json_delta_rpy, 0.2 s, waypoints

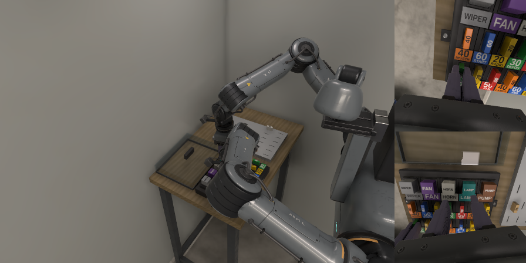R 500 -200 122, 0 0 -100, 0 -100 0, 39. L 422 -54 70, -1 0 -100, -22 -98 0, 8. Base. Camera 228 614 948, 33 -70 -64, -92 -38 -7

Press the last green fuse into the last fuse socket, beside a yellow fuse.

{"right": {"position": {"x": -0.7, "y": -0.3, "z": -1.1}, "rotation": {"roll": 0.0, "pitch": -0.2, "yaw": 0.1}}, "left": {"position": {"x": 0.0, "y": 0.0, "z": -6.0}, "rotation": {"roll": 0.0, "pitch": 0.0, "yaw": -0.2}, "grip": 0.00}, "base": {"forward": 0.0, "left": -0.2, "turn_left": 0.0}}
